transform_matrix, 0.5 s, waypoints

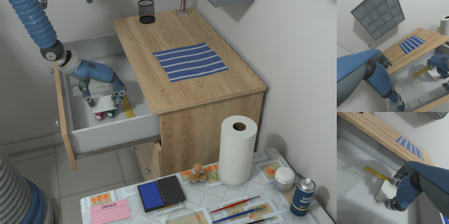R 682 -101 849, 0 0 -100, 100 0 0, 71, tips 27 27 198, 37 121 200, 7 126 200, -22 120 194. L 625 162 1184, 0 0 -100, -100 0 0, 154, tips 27 17 196, 37 -167 198, 7 -168 200, -22 -169 194. Camera 622 -1311 1731, 21 74 -63, 95 -30 -4
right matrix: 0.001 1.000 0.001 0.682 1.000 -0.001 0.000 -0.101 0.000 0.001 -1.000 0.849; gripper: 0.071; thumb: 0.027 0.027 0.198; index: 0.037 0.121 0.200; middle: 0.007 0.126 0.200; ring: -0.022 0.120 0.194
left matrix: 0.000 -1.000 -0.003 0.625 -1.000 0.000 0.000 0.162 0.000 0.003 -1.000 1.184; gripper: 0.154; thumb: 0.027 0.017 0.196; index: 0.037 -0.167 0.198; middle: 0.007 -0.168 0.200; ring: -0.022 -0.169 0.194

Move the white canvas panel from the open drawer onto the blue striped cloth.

right matrix: 0.001 1.000 0.001 0.695 1.000 -0.001 0.000 -0.101 0.000 0.001 -1.000 0.996; gripper: 0.057; thumb: 0.028 0.039 0.196; index: 0.037 0.116 0.199; middle: 0.007 0.121 0.199
left matrix: 0.000 -1.000 -0.001 0.624 -1.000 0.000 0.001 0.162 -0.001 0.001 -1.000 1.184
